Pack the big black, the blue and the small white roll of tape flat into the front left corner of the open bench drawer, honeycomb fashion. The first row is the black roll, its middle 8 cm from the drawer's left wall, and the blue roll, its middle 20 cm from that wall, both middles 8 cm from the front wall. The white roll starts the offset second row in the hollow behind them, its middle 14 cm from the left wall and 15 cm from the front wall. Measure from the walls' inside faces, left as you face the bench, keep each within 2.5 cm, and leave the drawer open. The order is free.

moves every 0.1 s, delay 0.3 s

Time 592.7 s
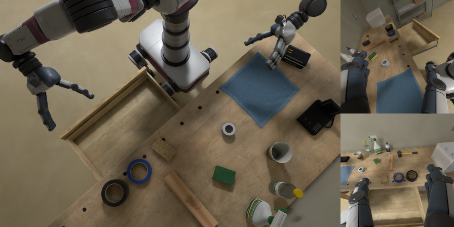C579 R414682291557546432424498435126t500425645i523574647m500574647r477574647e450615334 L579720357430546445462542583126t500576645i523426647m500426647r477426647e626649455

hold
R501506495500501500500
R503514487501502501500
R504525477502504501500
R506534469503506501500
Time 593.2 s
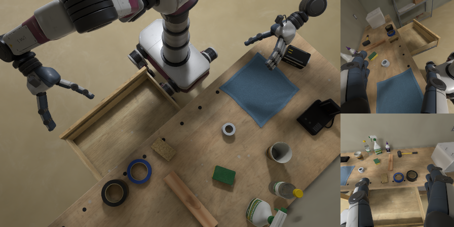C579 R414682291557546432424497435126t500425645i523574647m500574647r477574647e450615334 L579720357430546445462542583126t500576645i523426647m500426647r477426647e626649455

R507539465503507502500
R507540464503507502500
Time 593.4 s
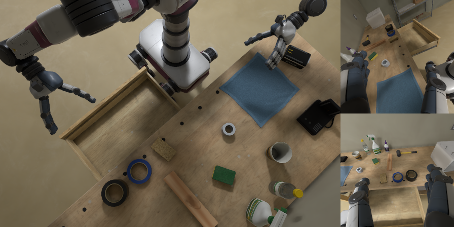C579 R415686287555547431423498436126t500425645i523574647m500574647r477574647e450617332 L579720357430546445462542583126t500576645i523426647m500426647r477426647e626649455

R507540464502507502500
R507541464503507502500
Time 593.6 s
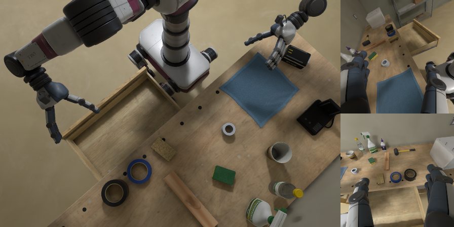C579 R417694280552549430420499440126t500425645i523574647m500574647r477574647e451620328 L579720357430546445462542583126t500576645i523426647m500426647r477426647e626649455

R507541464503507502500
R507540464503507502500
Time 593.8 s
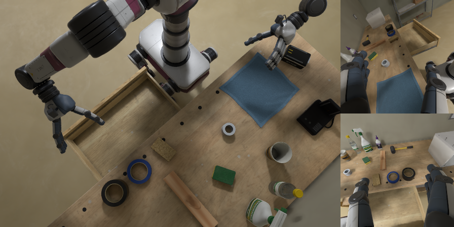C579 R418703272548551429417499444126t500425645i523574647m500574647r477574647e452624324 L579720357430546445462542583126t500576645i523426647m500426647r477426647e626649455

R507540464503507502500
R507541464503507501500
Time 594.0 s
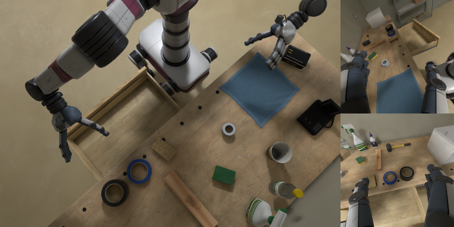C579 R420712265544553428415499447126t500425645i523574647m500574647r477574647e453628320 L579720357430546445462542583126t500576645i523426647m500426647r477426647e626649455

R507541464503507501500
R506541464503508502500
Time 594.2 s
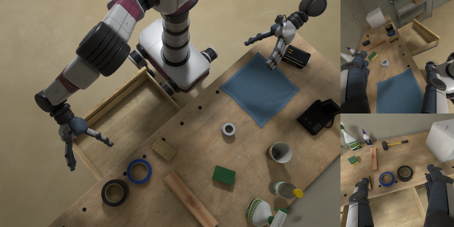C579 R421720257540555427413499451126t500425645i523574647m500574647r477574647e454633316 L579720357430546445462542583126t500576645i523426647m500426647r477426647e626649455

R507541464503508502500
R507541465503507501500e504533485
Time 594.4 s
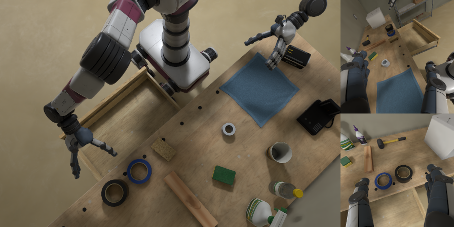C579 R423729249536557426410500456126t500425645i523574647m500574647r477574647e454638313 L579720357430546445462542583126t500576645i523426647m500426647r477426647e626649455

R507542466503506501500
R506543466503506501500
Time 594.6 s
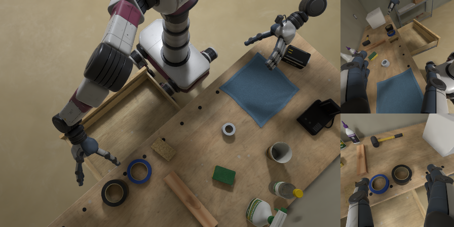C579 R424738242532559426408499461126t500425645i523574647m500574647r477574647e454644309 L579720357430546445462542583126t500576645i523426647m500426647r477426647e626649455

R506540471502506501500
R505534478501505501500
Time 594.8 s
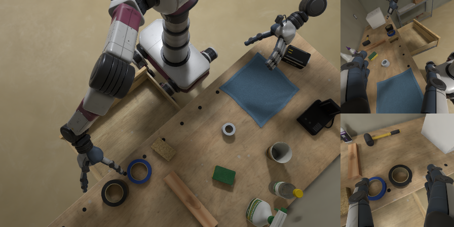C579 R425747234528561426406500465126t500425645i523574647m500574647r477574647e455650306 L579720357430546445462542583126t500576645i523426647m500426647r477426647e626649455

R503525485501503501500
R502516492
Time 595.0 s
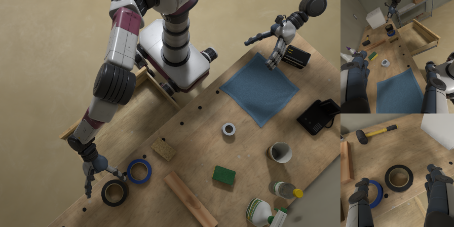C579 R427756227525563426405500469126t500425645i523574647m500574647r477574647e454658303 L579720357430546445462542583126t500576645i523426647m500426647r477426647e626649455

R501508496500501500500
hold
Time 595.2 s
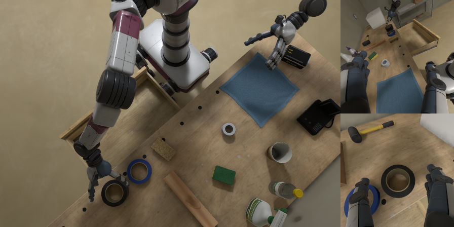C579 R428763223522564426404500471126t500425645i523574647m500574647r477574647e454665302 L579720357430546445462542583126t500576645i523426647m500426647r477426647e626649455

hold
R500502500
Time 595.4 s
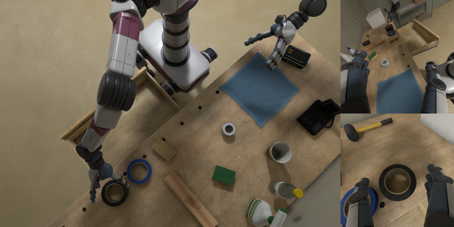C579 R428766222521564426404500472126t500425645i523574647m500574647r477574647e454668301 L579720357430546445462542583126t500576645i523426647m500426647r477426647e626649455

R501509498
R501517496e501516498
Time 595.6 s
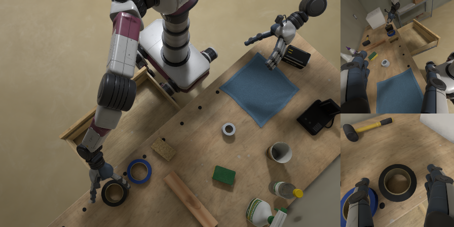C579 R428766221521564426404500473126t500425645i523574647m500574647r477574647e454669301 L579720357430546445462542583126t500576645i523426647m500426647r477426647e626649455

R501525495e501523498
R501528496501501500500t500504500i500496500m500496500r500496500
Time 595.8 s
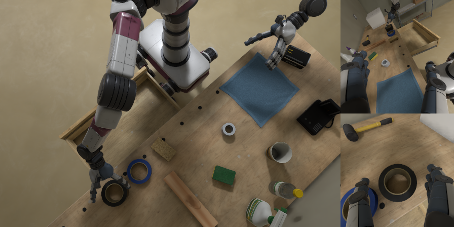C579 R428767221521564426404500473126t500425645i523574647m500574647r477574647e454669301 L579720357430546445462542583126t500576645i523426647m500426647r477426647e626649455

R501523497t500512500i500488500m500488500r500488500
R501515498500500500500
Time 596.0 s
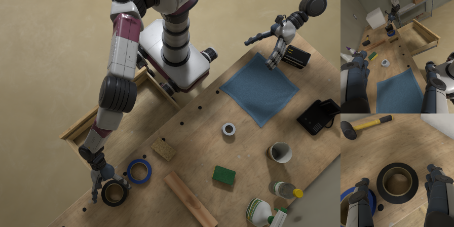C579 R428771220521564426404500473126t500425645i523574647m500574647r477574647e454673300 L579720357430546445462542583126t500576645i523426647m500426647r477426647e626649455

R501510499t500510499i500489499m500489499r500489499
R500507500t500503500i500502499m500502499r500502499
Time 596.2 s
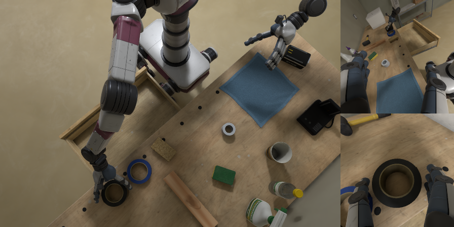C579 R429777219520565426404500473126t500427645i523571647m500571647r477571647e453678300 L579720357430546445462542583126t500576645i523426647m500426647r477426647e626649455

Rt500507503i500498501m500496501r500498501
R500502500t500520505i500492503m500490503r500492503
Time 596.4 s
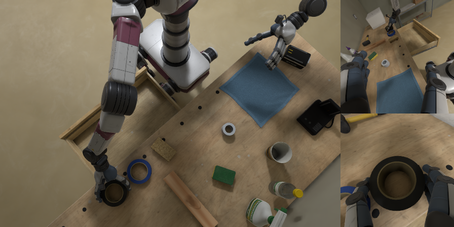C579 R429780219521564426404500473111t500434645i523562647m500563647r477562647e453682300 L579720357430546445462542583126t500576645i523426647m500426647r477426647e626649455

Rt500529504i500485503m500484503r500485503
hold
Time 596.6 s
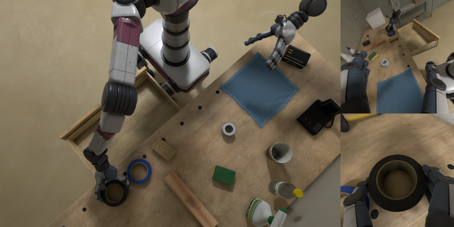C579 R429781219521564426404500473111t500435645i523562646m500564646r477562646e452683300 L579720357430546445462542583126t500576645i523426647m500426647r477426647e626649455

R499500500t500530500i500483501m500480502r500483501
R499492500
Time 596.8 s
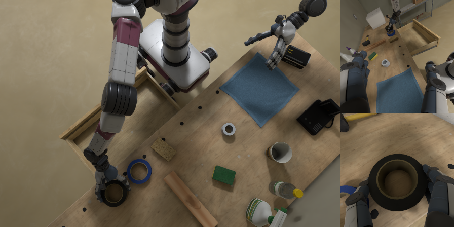C579 R429781219521564426404500473108t500437647i523560648m500563647r477561647e452683300 L579720357430546445462542583126t500576645i523426647m500426647r477426647e626649455

R500483502500499500500r500483501
R502475506500497500500
R501473511500495500500
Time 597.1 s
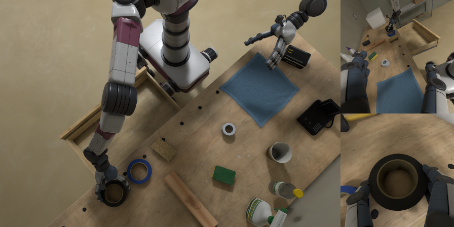C579 R429781219521564426404500473107t500438647i523560648m500563647r477561648e452683300 L579720357430546445462542583126t500576645i523426647m500426647r477426647e626649455

R500479511499495500500
R500488508500496500500
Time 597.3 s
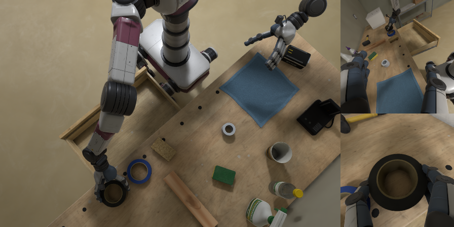C579 R429778219521564426404500473107t500437646i523559648m500562647r477560647e452680300 L579720356430546445462542583126t500576645i523426647m500426647r477426647e626649455

R500495504500497500500
hold
